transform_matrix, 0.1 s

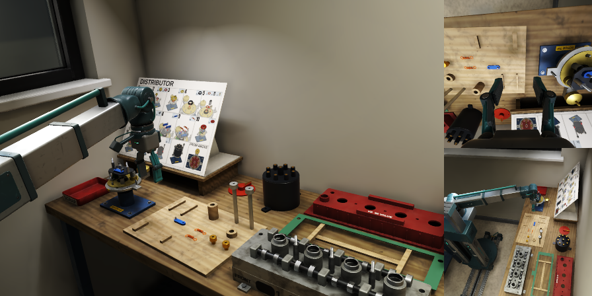R 225 -695 151, 1 0 -100, 100 -3 1, 58. Base. Camera -609 -66 587, 62 -71 -34, -77 -63 -8
matrix: 0.027 1.000 0.009 0.225 1.000 -0.027 -0.003 -0.695 -0.003 0.009 -1.000 0.151; gripper: 0.058
base: 0.000 0.000 0.000

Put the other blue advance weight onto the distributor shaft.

matrix: 0.033 0.999 -0.001 0.167 0.999 -0.033 -0.002 -0.700 -0.002 -0.001 -1.000 0.101
